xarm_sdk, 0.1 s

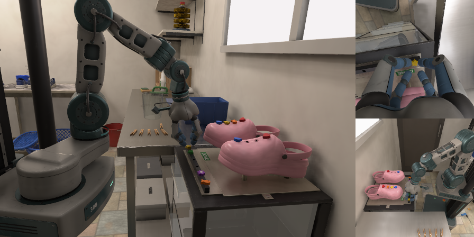R 378 333 55, 18 15 -97, 59 77 23, 29, tips 0 -24 157, 24 0 157, 0 24 158, -24 0 158. Base. Camera 425 -481 366, -10 96 -27, 99 12 3
arm.set_servo_cartesian([378.0, 332.7, 55.1, 166.5, 2.8, 141.9])
arm.set_gripper_position(155)
arm.move_thumb(0.0, -24.2, 157.4)
arm.move_index(24.2, 0.0, 157.3)
arm.move_middle(0.0, 24.0, 157.5)
arm.move_ring(-24.1, 0.0, 157.7)
base.move(0.0, 0.0, 0.0)

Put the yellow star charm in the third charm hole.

arm.set_servo_cartesian([381.7, 335.6, 46.5, 173.0, 1.6, 142.1])
arm.set_gripper_position(156)
arm.move_thumb(0.0, -24.8, 157.2)
arm.move_index(24.3, 0.0, 157.3)
arm.move_middle(0.0, 23.9, 157.5)
arm.move_ring(-23.4, 0.0, 157.4)
base.move(0.1, 0.0, 0.0)
